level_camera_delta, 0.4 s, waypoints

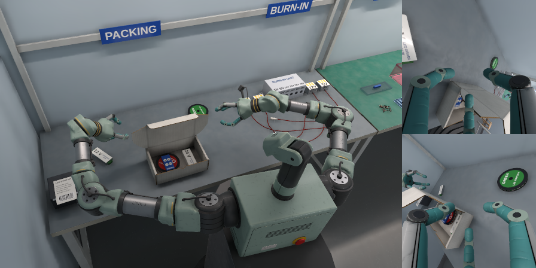R 150 1023 1066, -85 50 18, 53 82 22, 60, tips 0 -38 146, 33 19 147, -33 19 147. L -294 1037 944, 38 71 59, -8 -61 79, 60, tips 0 38 147, 33 -19 147, -33 -19 146. Base. Camera 2006, 4 74 67, 100 -5 0

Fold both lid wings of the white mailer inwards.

R497507529431554491501t500500500i500500500m500500500 L500500500500500500501t500500500i501500499m500500500 B500500500
